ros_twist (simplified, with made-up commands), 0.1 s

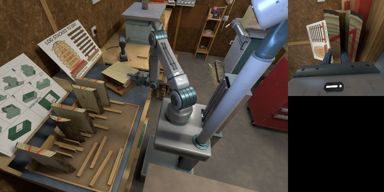R 475 -298 113, 99 -15 0, 0 1 -100, 28. Base. Camera 160 547 844, 14 -67 -73, -97 -23 2

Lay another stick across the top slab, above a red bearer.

twist: {linear: {x: -0.128, y: 0.034, z: 0.001}, angular: {x: 0.00, y: 0.00, z: 0.00}}
gripper: {position: 0.028}
cmd_vel: {linear: {x: 0.000, y: 0.000}, angular: {z: 0.00}}
